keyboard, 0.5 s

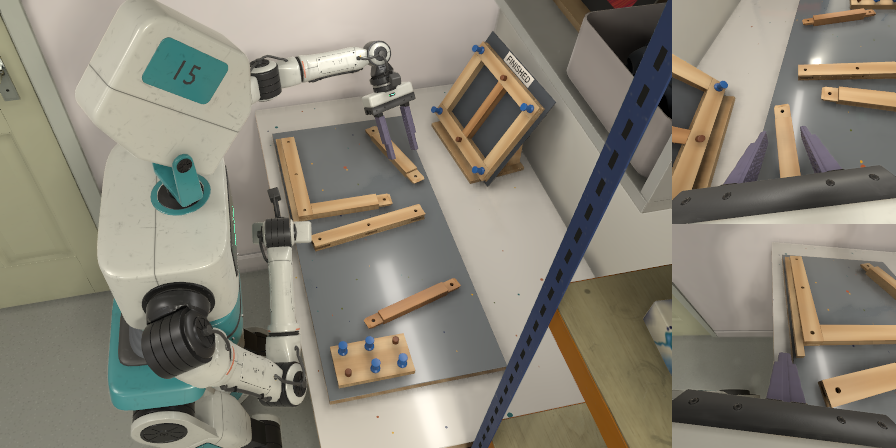R -122 1208 988, -2 77 64, 100 0 3, 0. L 177 1161 1230, 29 83 -48, -86 1 -51, 60. Base. Camera 1230, 0 77 64, 100 0 0

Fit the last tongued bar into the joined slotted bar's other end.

L> d3 f30 s6 x40
